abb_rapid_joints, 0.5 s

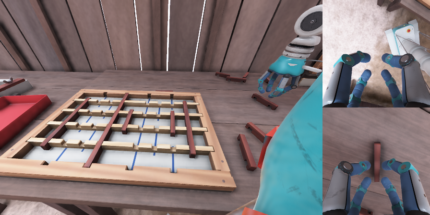R joints 17 121 -82 114 110 -24 -33, 142 -622 53, 1 -1 -100, 93 35 1, 31, tips 0 -23 123, 22 0 123, 0 22 123, -22 0 123. L joints 81 79 -73 120 -80 85 -7, 389 303 226, -1 0 -100, 41 -91 0, 31, tips 0 22 123, 22 0 123, 0 -22 123, -22 0 123. Torso joints 491. Base. Head -43 38. Camera 139 -59 278, 58 -54 -61, -68 -73 0
T_ROB_R: MoveAbsJ [17.0,120.9,-81.6,113.9,110.5,-23.8,-33.2], vmax, fine, tool0;
T_ROB_R: g_MoveTo 31.4;
T_ROB_R: Set_thumb [0.0,-22.6,123.2];
T_ROB_R: Set_index [22.2,0.0,123.1];
T_ROB_R: Set_middle [0.0,22.2,123.0];
T_ROB_R: Set_ring [-22.4,0.0,123.2];
T_ROB_L: MoveAbsJ [80.6,78.8,-72.7,120.2,-80.4,85.2,-7.4], vmax, fine, tool0;
T_ROB_L: g_MoveTo 31.0;
T_ROB_L: Set_thumb [0.0,22.3,123.2];
T_ROB_L: Set_index [22.5,0.0,123.0];
T_ROB_L: Set_middle [0.0,-22.1,123.0];
T_ROB_L: Set_ring [-22.2,0.0,122.9];
Set_torso [491.3];
Set_base [0.0,0.0,0.0];
Set_head [-43.1,37.7];

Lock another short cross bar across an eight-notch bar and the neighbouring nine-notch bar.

T_ROB_R: MoveAbsJ [16.7,121.0,-81.5,114.5,109.5,-23.3,-32.0], vmax, fine, tool0;
T_ROB_R: g_MoveTo 31.5;
T_ROB_R: Set_thumb [0.0,-22.7,123.2];
T_ROB_R: Set_index [22.1,0.0,123.0];
T_ROB_R: Set_middle [0.0,21.9,122.7];
T_ROB_R: Set_ring [-22.5,0.0,123.1];
T_ROB_L: g_MoveTo 31.3;
T_ROB_L: Set_thumb [0.0,23.2,122.6];
T_ROB_L: Set_index [22.8,0.0,122.7];
T_ROB_L: Set_middle [0.0,-22.3,122.7];
T_ROB_L: Set_ring [-22.2,0.0,122.6];
